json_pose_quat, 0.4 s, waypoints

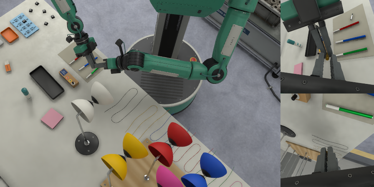R 355 -384 120, 54 43 -73, -84 37 -40, 3. L 361 -357 134, -10 -82 -57, -48 54 -69, 15. Camera 1059 -175 1437, -41 2 -91, -9 99 6
{"right": {"position": [0.355, -0.384, 0.120], "rotation": [0.370, -0.560, 0.742, 0.009], "gripper": 0.003}, "left": {"position": [0.361, -0.357, 0.134], "rotation": [0.159, 0.200, -0.863, 0.436], "gripper": 0.015}}

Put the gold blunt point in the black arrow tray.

{"right": {"rotation": [0.370, -0.560, 0.741, 0.008], "gripper": 0.000}, "left": {"position": [0.363, -0.355, 0.136], "rotation": [0.158, 0.199, -0.863, 0.436], "gripper": 0.030}}
